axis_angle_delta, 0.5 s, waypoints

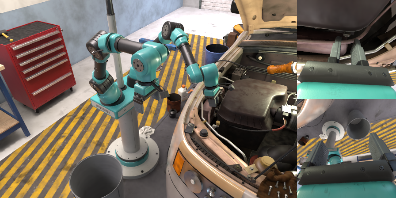R 634 -444 1254, 0 0 -100, 0 -100 0, 94. L 747 -13 1033, 26 3 -97, 9 -100 -1, 25. Camera 1102 -977 1802, -53 61 -60, 78 63 -4

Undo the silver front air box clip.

right position: 0.0 0.0 0.0
left position: 0.7 0.1 -2.0; rotation: -0.68 -0.47 0.56 0.1
